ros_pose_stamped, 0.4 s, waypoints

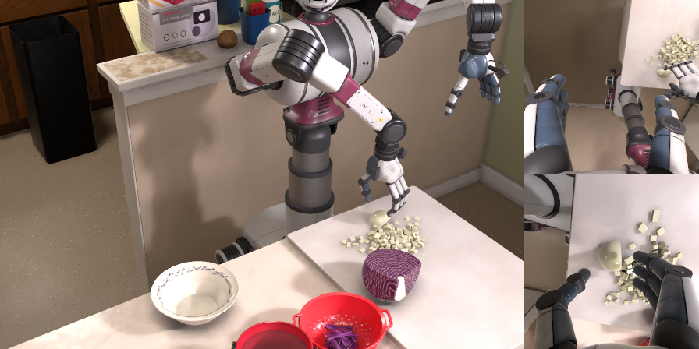R 432 -53 84, -1 -1 -100, 93 36 -1, 64, tips 0 -41 145, 23 39 146, 0 41 146, -23 40 147. L 461 202 324, 0 0 -100, 0 -100 0, 126, tips 0 76 145, 23 -74 147, 0 -74 147, -23 -74 147. Camera 1638 -1159 1210, -72 44 -54, 53 85 -1
right_pose: {position: {x: 0.4316, y: -0.0532, z: 0.0843}, orientation: {x: -0.567, y: -0.823, z: 0.005, w: 0.000}}
right_gripper: {position: 0.0643}
right_thumb: {thumb_x: 0.0000, thumb_y: -0.0414, thumb_z: 0.1450}
right_index: {index_x: 0.0230, index_y: 0.0391, index_z: 0.1463}
right_middle: {middle_x: 0.0000, middle_y: 0.0405, middle_z: 0.1465}
right_ring: {ring_x: -0.0230, ring_y: 0.0399, ring_z: 0.1466}
left_pose: {position: {x: 0.4605, y: 0.2022, z: 0.3240}, orientation: {x: 1.000, y: 0.000, z: 0.001, w: 0.000}}
left_gripper: {position: 0.1261}
left_thumb: {thumb_x: 0.0000, thumb_y: 0.0757, thumb_z: 0.1449}
left_index: {index_x: 0.0230, index_y: -0.0741, index_z: 0.1465}
left_middle: {middle_x: 0.0000, middle_y: -0.0741, middle_z: 0.1465}
left_ring: {ring_x: -0.0230, ring_y: -0.0741, ring_z: 0.1465}

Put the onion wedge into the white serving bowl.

right_pose: {position: {x: 0.4301, y: -0.0523, z: 0.0820}, orientation: {x: -0.567, y: -0.824, z: 0.001, w: 0.002}}
right_gripper: {position: 0.0525}
right_thumb: {thumb_x: 0.0000, thumb_y: -0.0351, thumb_z: 0.1450}
right_index: {index_x: 0.0230, index_y: 0.0359, index_z: 0.1463}
right_middle: {middle_x: 0.0000, middle_y: 0.0374, middle_z: 0.1465}
right_ring: {ring_x: -0.0230, ring_y: 0.0358, ring_z: 0.1466}
left_pose: {position: {x: 0.4604, y: 0.2026, z: 0.3240}, orientation: {x: 1.000, y: 0.000, z: 0.000, w: 0.000}}
